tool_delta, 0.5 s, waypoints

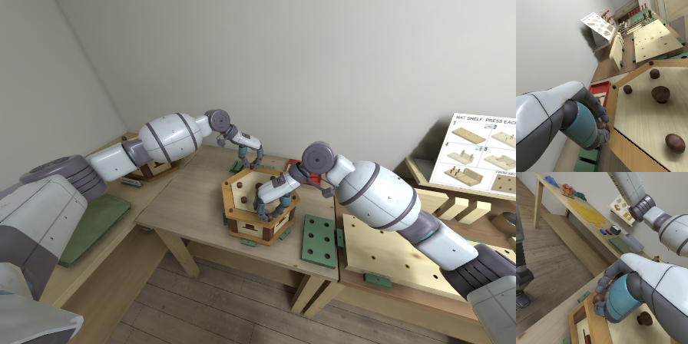R 41 495 345, -6 100 0, -99 -6 -11, 12, tips 22 39 153, 34 75 154, 8 68 154. L -28 498 624, 5 100 2, -97 5 -25, 13, tips 21 -39 153, 34 -72 154, 9 -72 154. Base. Head 12 41. Camera 681, 0 66 75, 100 0 0

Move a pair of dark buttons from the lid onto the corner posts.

R500499512500500500488t500509498i499495499m500497499 L500501513500500500488t501490497i499505498m500505498 B500500500
